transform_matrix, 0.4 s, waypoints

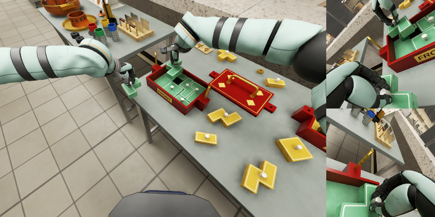R 683 -23 108, -2 -1 -100, 98 20 -2, 6, tips 13 30 105, 20 48 105, 5 50 105. L 571 155 96, 1 -1 -100, -97 25 -1, 6, tips 13 -29 105, 21 -48 106, 5 -49 105. Base. Camera 204 6 471, 55 3 -83, 4 -100 -1
right matrix: -0.198 0.980 -0.021 0.683 0.980 0.198 -0.006 -0.023 -0.001 -0.022 -1.000 0.108; gripper: 0.006; thumb: 0.013 0.030 0.105; index: 0.020 0.048 0.105; middle: 0.005 0.050 0.105
left matrix: -0.246 -0.969 0.008 0.571 -0.969 0.246 -0.006 0.155 0.004 -0.009 -1.000 0.096; gripper: 0.006; thumb: 0.013 -0.029 0.105; index: 0.021 -0.048 0.106; middle: 0.005 -0.049 0.105
base: 0.000 0.000 0.000

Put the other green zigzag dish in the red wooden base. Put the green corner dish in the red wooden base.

right matrix: -0.149 0.989 -0.012 0.693 0.989 0.149 -0.007 0.003 -0.005 -0.013 -1.000 0.100; gripper: 0.000; thumb: 0.014 0.038 0.103; index: 0.019 0.045 0.105; middle: 0.005 0.046 0.104
left matrix: -0.248 -0.969 0.000 0.567 -0.969 0.248 -0.004 0.158 0.004 -0.001 -1.000 0.092; gripper: 0.000; thumb: 0.013 -0.038 0.102; index: 0.019 -0.043 0.104; middle: 0.005 -0.046 0.104
base: 0.000 0.000 0.001
